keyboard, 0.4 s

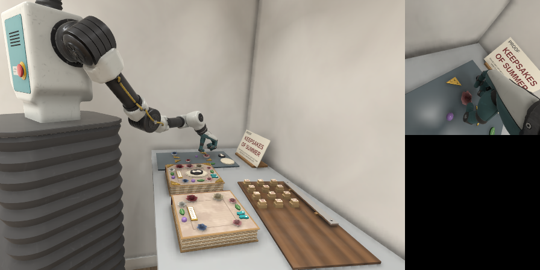R 46 363 1139, -1 100 0, 81 0 59, 25, tips 16 19 106, 16 75 108, 6 43 75, -10 41 66, -22 40 59. Base. Camera 398, 1 23 97, 100 -5 0

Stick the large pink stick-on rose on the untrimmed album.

> f2 x1
